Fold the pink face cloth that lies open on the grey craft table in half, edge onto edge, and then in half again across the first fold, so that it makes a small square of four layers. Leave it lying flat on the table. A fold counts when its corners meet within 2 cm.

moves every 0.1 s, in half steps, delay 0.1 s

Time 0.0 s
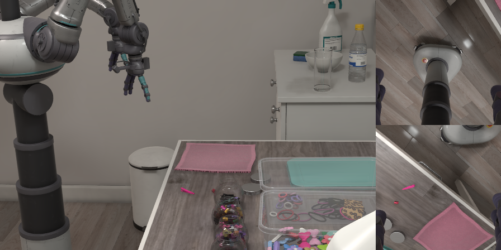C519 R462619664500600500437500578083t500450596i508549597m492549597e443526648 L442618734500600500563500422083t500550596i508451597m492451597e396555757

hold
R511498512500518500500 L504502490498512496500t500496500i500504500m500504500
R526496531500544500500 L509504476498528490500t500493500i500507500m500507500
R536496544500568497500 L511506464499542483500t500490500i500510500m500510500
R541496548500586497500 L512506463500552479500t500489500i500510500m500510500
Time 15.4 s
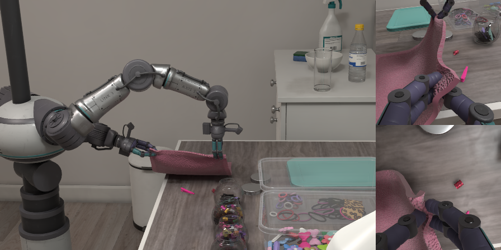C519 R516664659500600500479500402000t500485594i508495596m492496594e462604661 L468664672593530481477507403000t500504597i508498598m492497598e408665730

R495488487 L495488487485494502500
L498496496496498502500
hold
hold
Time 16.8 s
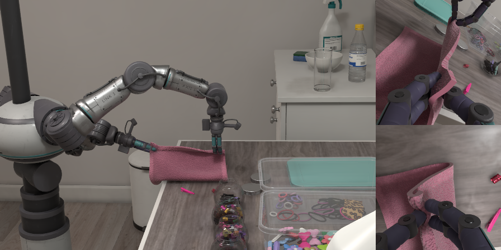C519 R516667676501600501484501401000t500485594i508495596m492496594e463609669 L468668688594531485502451413000t500504597i508498598m492497598e397678735

R504542552500494497500 L501544550438474509500e448544488
R502544545500494497500 L501546544445476507500
R502542537 L499542534458482505500
R501538525500498500500 L498538523469488501500
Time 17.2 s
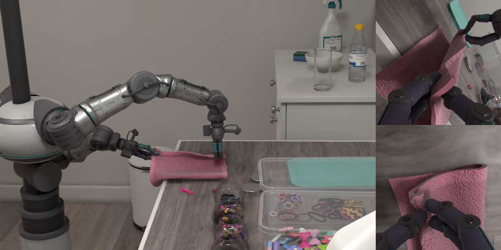C519 R517678689502600501489501401000t500485595i508495596m492496594e464620675 L468679700595531490522417449000t500504597i508498598m492497598e384688732

R502530515500498500500 L499530516480490501500
R502520510 L499520510487494502500
R500510506 L500510503
hold
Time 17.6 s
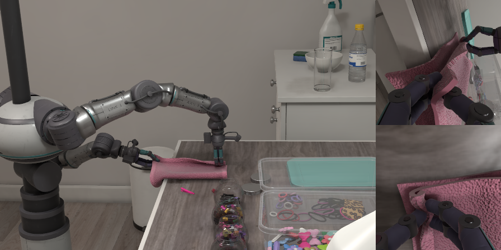C519 R517683692502600501490501400000t500485595i508495596m492496594e465624676 L468685703595531491525411463000t500504597i508498598m492497598e381690731

R500500500 L500500500
hold
Ri500491494 Li500516491
Rt500507498i500500498m500502500 Lt500488492i500509494m500509494
Rt500495501i500519502m500519503 Lt500504498i500494498m500494498
R500500500t500486501i500529501m500530502 Lt500516499i500483499m500484499
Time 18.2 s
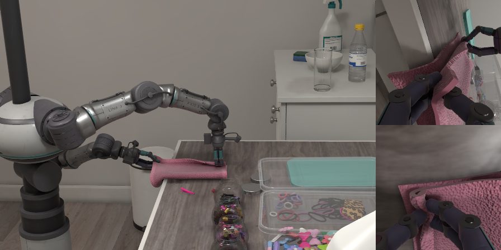C519 R517684692502600501490501400000t500486595i508496596m492497595e465624676 L468685703595531491525411463000t500504597i508498598m492497598e381690731

Rt500484502i500529501m500529501 Lt500518499i500481499m500482499
Rt500489501i500521500m500519500 Lt500515500m500485500
Ri500511499 Lt500506500i500493500m500493500
Rt500499500m500503500 Li500498500m500498500
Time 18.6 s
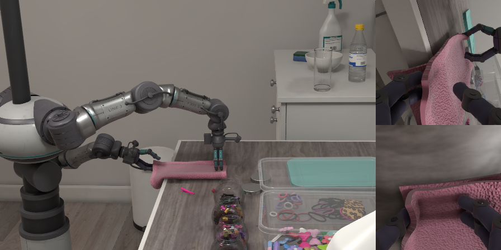C519 R517684692502600501490501400043t500471596i508526597m492527597e465625676 L468685703595531491525411463029t500521596i508480596m492480597e381690731

Ri500501500
R500498506
R499498510
R499498513
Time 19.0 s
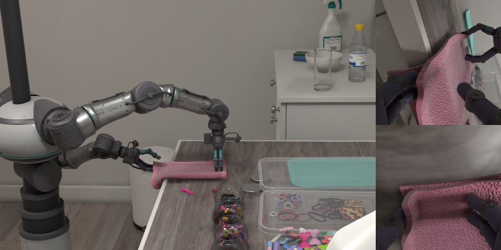C519 R517684693502600501490501400046t500471596i508528597m492528597e465625676 L468685703595531491525411463031t500521596i508479597m492479597e381690731

R501498514 L497500500
R502498515 L494500500
R502496513 L490498502
R500492508 L475496501
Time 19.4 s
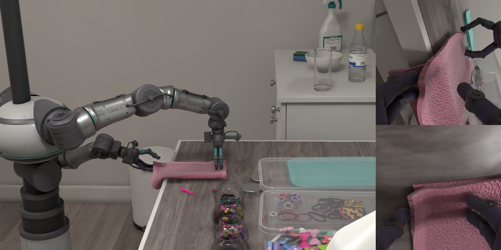C519 R518683696502600501490501400046t500471596i508528597m492528597e466628677 L468685703595531491525411463031t500521596i508479597m492479597e380690732

R502486504500498500500 L458492505
R503476503501488499500 L449484524499500504500
R503472503500474497500 L450478543500500508500e469498540
R506474503500450494500 L475474561502500518500e497484548
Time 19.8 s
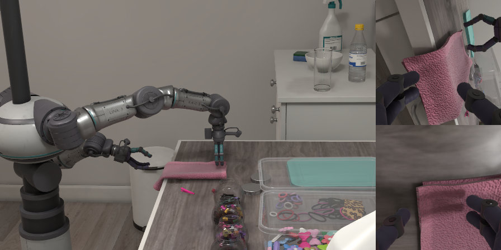C519 R518680697503600502496502400046t500471596i508528597m492528597e466627676 L459683707594533491527411463031t500521596i508479597m492479597e374691737

R507476501501432493500 L502474569503500527500
R508478500500426492500 L515474570503500530500
R507478498497430492500 L514476564503500527500e534450555
R507482498498444493500 L511478556501500520500e524450554
